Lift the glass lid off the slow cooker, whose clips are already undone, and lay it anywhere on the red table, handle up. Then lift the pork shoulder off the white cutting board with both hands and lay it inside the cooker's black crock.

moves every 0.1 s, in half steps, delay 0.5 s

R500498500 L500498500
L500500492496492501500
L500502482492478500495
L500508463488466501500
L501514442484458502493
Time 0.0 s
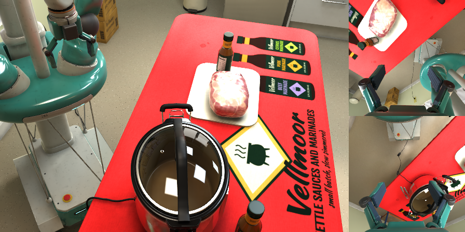C544 R438636445500600500585500553096e371595466 L507621522500600500415500447096e451589558

L502518428482454504500
L502518426480450504500
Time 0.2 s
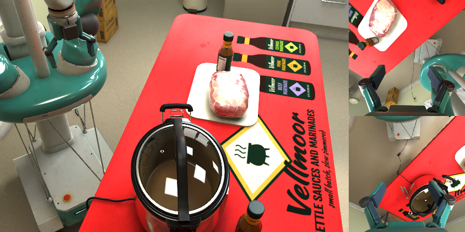C544 R438636445500600500585500553096e371595466 L507621522500600500416500446096e451589558

L502516426479446507500
L502516426477442509496
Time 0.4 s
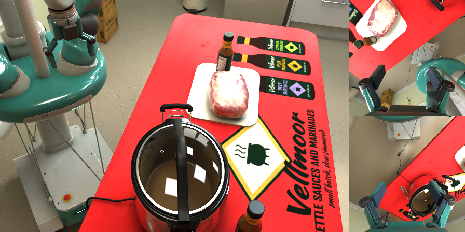C544 R438636445500600500585500553096e371595466 L507622519500600496422498438095e451589558

L501518424476440513500
L502518426475440516497
